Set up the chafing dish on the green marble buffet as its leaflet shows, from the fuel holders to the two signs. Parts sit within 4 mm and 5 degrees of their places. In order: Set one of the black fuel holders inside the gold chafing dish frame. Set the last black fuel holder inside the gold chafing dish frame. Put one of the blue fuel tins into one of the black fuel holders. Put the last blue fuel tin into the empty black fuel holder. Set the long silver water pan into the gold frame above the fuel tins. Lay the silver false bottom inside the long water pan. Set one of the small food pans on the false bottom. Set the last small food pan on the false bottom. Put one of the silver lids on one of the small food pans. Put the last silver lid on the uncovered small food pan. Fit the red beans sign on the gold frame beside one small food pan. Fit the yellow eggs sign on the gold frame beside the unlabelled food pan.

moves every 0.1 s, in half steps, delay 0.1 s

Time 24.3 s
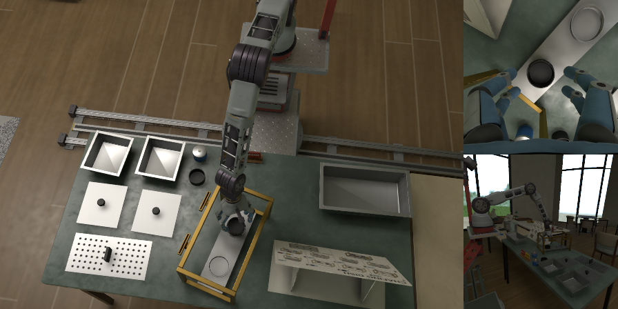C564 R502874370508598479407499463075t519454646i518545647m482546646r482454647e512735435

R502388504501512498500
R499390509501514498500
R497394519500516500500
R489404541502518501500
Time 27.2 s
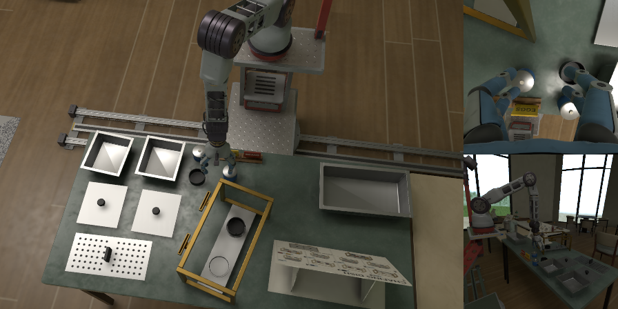C564 R483877424499598478400499501075t519454646i518546647m482546646r482454647e490722449

B500466500
B500483500
hold
hold
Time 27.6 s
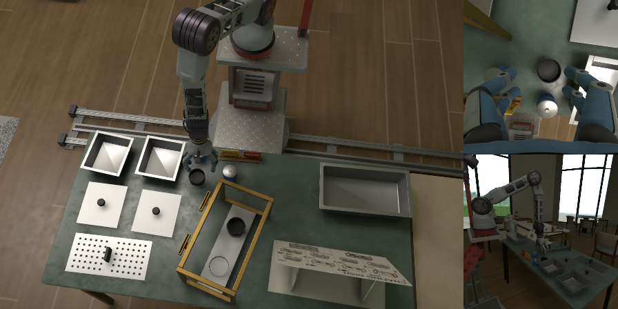C564 R469877426499597478400500501075t519454646i518546647m482546646r482454647e475722451

hold
hold
hold
R486486503500504500500
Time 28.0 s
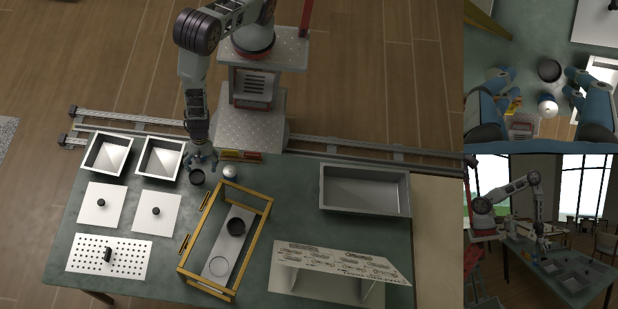C564 R470877426499597478400500501075t519454646i518546647m482546646r482454647e476722451

R471478507499510502500
R464500507500514500500
R471534504501516498500
R483546500501514498500
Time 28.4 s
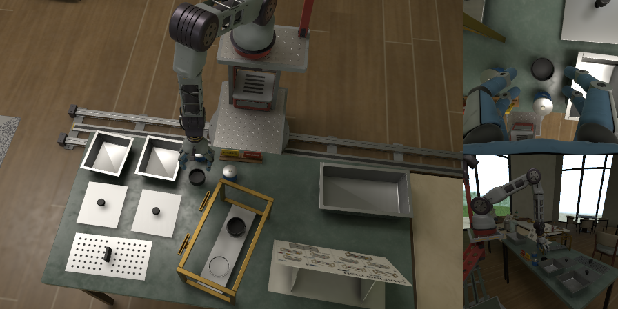C564 R464876427498597478400500508075t519454646i518546647m482546646r482454647e474720453

R493536500500510500500
R498520499
hold
hold
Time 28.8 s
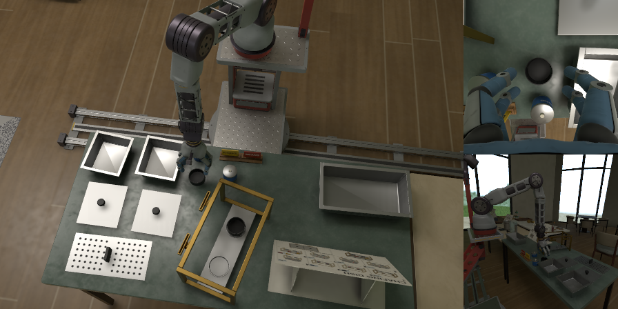C564 R463883427497597478401500514075t519454646i518546647m482546646r482454647e471727451

R500500500
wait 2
R502520497
R504540493
R504558491
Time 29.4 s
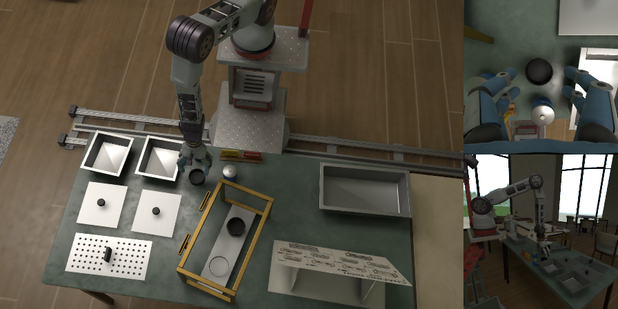C564 R463885427497597478401500514075t519454646i518546647m482546646r482454647e471728450

R503560492
R500554493
R499540494
R499522497
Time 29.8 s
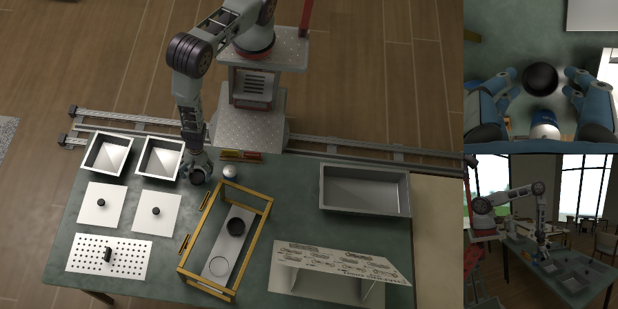C564 R463896425497597478401500514075t519454646i518546647m482546646r482454647e469740446

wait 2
Rt500502500i500498500m500498500r500502500
Rt500505500i500495500m500495500r500505500
hold
Rt500505500i500495500m500495500r500505500
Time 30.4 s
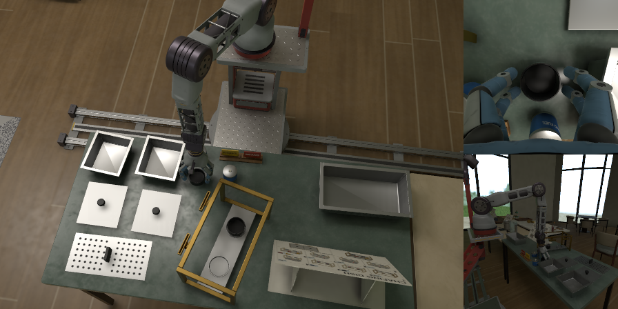C564 R463898425497597478401500514072t519456646i518544647m482544646r482456647e469742445

Rt500505500i500495500m500495500r500505500
Rt500505500i500495500m500495500r500505500
Rt500505500i500495500m500495500r500505500
Rt500505500i500495500m500495500r500505500
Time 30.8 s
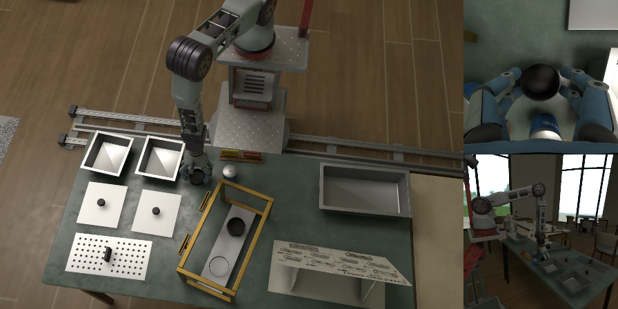C564 R463898425497597478401500514060t519462646i518538647m482538646r482462647e469742445

Rt500505500i500495500m500495500r500505500
Rt500499500i500500499m500500501r500501500
Rt500503499i500494499m500495499r500505499
Rt500507499i500489498m500489498r500510498
Rt500511498i500485497m500485497r500514497
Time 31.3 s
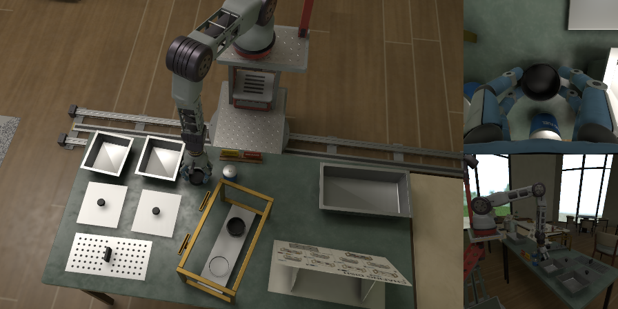C564 R463898425497597478401500514055t519465647i518536646m482536647r482465647e469742445

hold
hold
R501478498
R499454497i500487498
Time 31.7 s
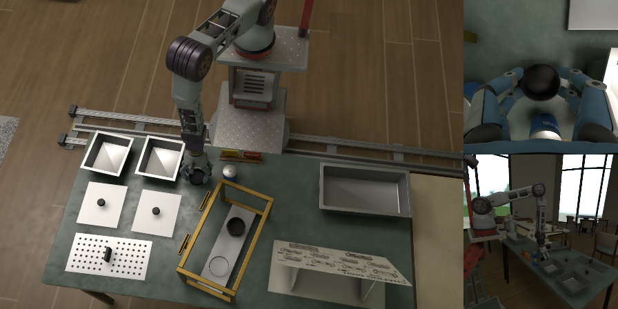C564 R463898425497597478401500514052t519466646i518534646m482534646r482466646e469742445

R499426494
R497410491499500502500
R495396479501500506500
R492398476502502508500
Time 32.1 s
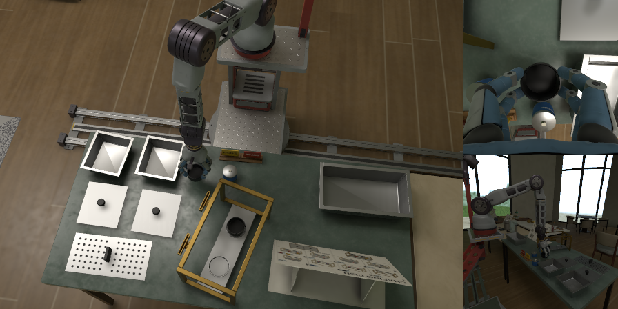C564 R463882423496597477401499514052t519466646i518534646m482534646r482466646e472730449

R496428478
R497460486
R501480488502500501500
R501482491
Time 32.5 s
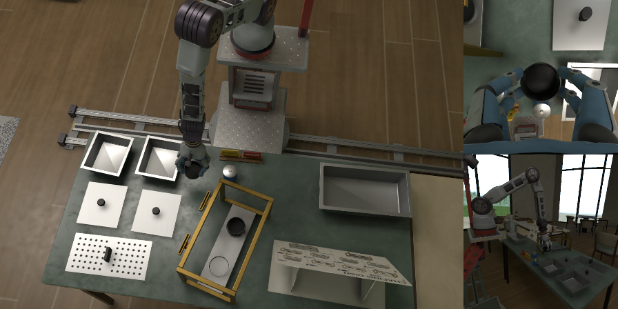C564 R462869419492597478401496515052t519466646i518534646m482534646r482466646e478717454

R502482489
R499482490
R501482491502500501500
R501482491
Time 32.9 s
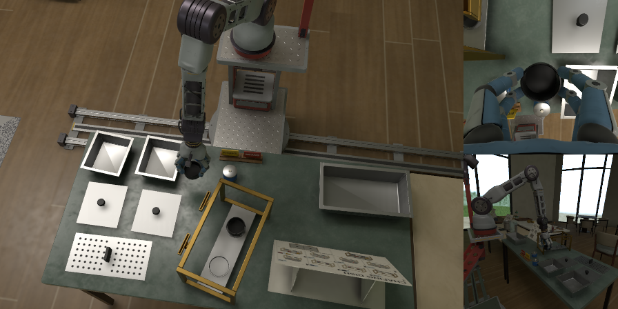C564 R462866417492597479401495515052t519466646i518534646m482534646r482466646e480714455

R501482491502502501500
R499482490
R503480488502500501500
R510472478501498498500
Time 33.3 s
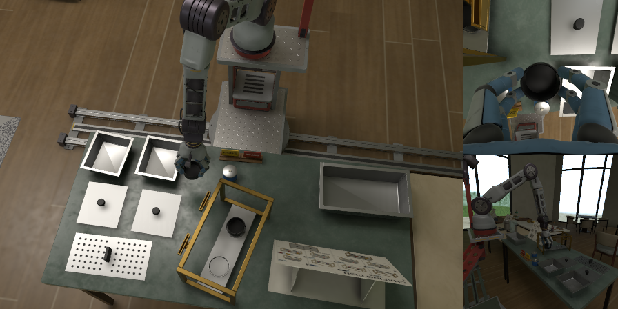C564 R462862415490597480401493516052t519466646i518534646m482534646r482466646e482712456

R515466467
R517462461499498494500
R519460457498498492500
R527450441496498492500
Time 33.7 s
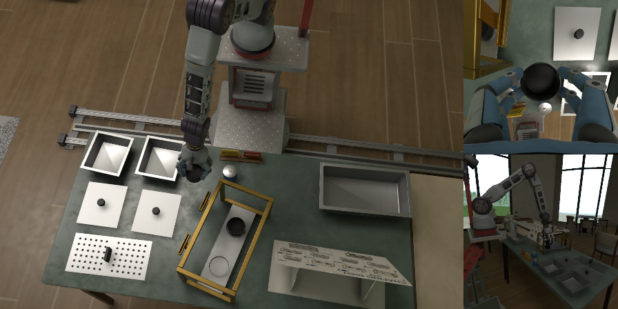C564 R465855409492598480401495514052t519466646i518534646m482534646r482466646e486708457

R535444422496498492500
R536440411497498493500
R532446406499500494500
R530450402
